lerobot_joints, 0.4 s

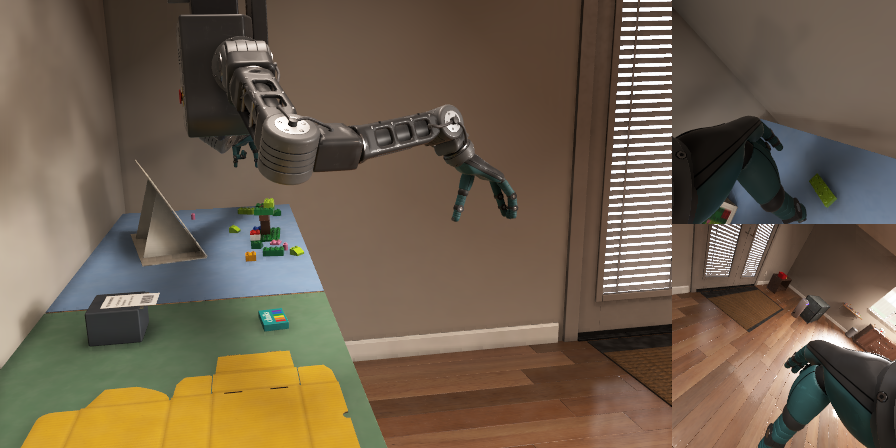R joints 0 65 -6 114 48 -61 28, 506 -406 1020, 0 0 -100, 100 0 0, 96, tips 15 -12 123, 21 106 124, 4 106 125, -13 107 122. L joints -8 46 54 67 -3 -96 82, 151 870 979, 2 0 -100, 78 -63 2, 56, tips 15 2 124, 15 -95 126, 6 -43 74, -10 -40 66. Torso joints 549. Base. Camera -127 -1647 1334, 24 94 -23, 97 -25 -3
{"right_j1.pos": -0.4, "right_j2.pos": 64.7, "right_j3.pos": -6.1, "right_j4.pos": 113.9, "right_j5.pos": 48.0, "right_j6.pos": -61.1, "right_j7.pos": 27.8, "right_grip.pos": 100, "right_thumb_x.pos": 14.9, "right_thumb_y.pos": -12.0, "right_thumb_z.pos": 123.1, "right_index_x.pos": 21.1, "right_index_y.pos": 105.7, "right_index_z.pos": 124.2, "right_middle_x.pos": 4.0, "right_middle_y.pos": 106.3, "right_middle_z.pos": 125.3, "right_ring_x.pos": -12.5, "right_ring_y.pos": 106.7, "right_ring_z.pos": 121.6, "left_j1.pos": -8.4, "left_j2.pos": 46.4, "left_j3.pos": 53.9, "left_j4.pos": 66.9, "left_j5.pos": -2.9, "left_j6.pos": -96.5, "left_j7.pos": 81.6, "left_grip.pos": 58, "left_thumb_x.pos": 15.0, "left_thumb_y.pos": 1.7, "left_thumb_z.pos": 124.2, "left_index_x.pos": 15.2, "left_index_y.pos": -95.1, "left_index_z.pos": 125.6, "left_middle_x.pos": 6.1, "left_middle_y.pos": -43.2, "left_middle_z.pos": 73.8, "left_ring_x.pos": -9.8, "left_ring_y.pos": -40.5, "left_ring_z.pos": 65.9, "t1.pos": 548.6, "forward.pos": 0.0, "left.pos": 0.0, "turn_left.pos": 0.0}

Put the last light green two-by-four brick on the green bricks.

{"right_j1.pos": -0.4, "right_j2.pos": 64.7, "right_j3.pos": -6.1, "right_j4.pos": 113.9, "right_j5.pos": 48.0, "right_j6.pos": -61.1, "right_j7.pos": 27.8, "right_grip.pos": 100, "right_thumb_x.pos": 14.9, "right_thumb_y.pos": -12.0, "right_thumb_z.pos": 123.1, "right_index_x.pos": 21.1, "right_index_y.pos": 105.6, "right_index_z.pos": 124.3, "right_middle_x.pos": 3.9, "right_middle_y.pos": 106.3, "right_middle_z.pos": 125.3, "right_ring_x.pos": -12.6, "right_ring_y.pos": 106.7, "right_ring_z.pos": 121.6, "left_j1.pos": -2.9, "left_j2.pos": 48.7, "left_j3.pos": 50.5, "left_j4.pos": 57.8, "left_j5.pos": -5.6, "left_j6.pos": -96.8, "left_j7.pos": 88.6, "left_grip.pos": 58, "left_thumb_x.pos": 15.0, "left_thumb_y.pos": 1.6, "left_thumb_z.pos": 124.2, "left_index_x.pos": 15.1, "left_index_y.pos": -95.1, "left_index_z.pos": 125.7, "left_middle_x.pos": 6.1, "left_middle_y.pos": -43.2, "left_middle_z.pos": 73.9, "left_ring_x.pos": -9.9, "left_ring_y.pos": -40.4, "left_ring_z.pos": 66.0, "t1.pos": 548.6, "forward.pos": 0.0, "left.pos": -0.3, "turn_left.pos": 0.0}
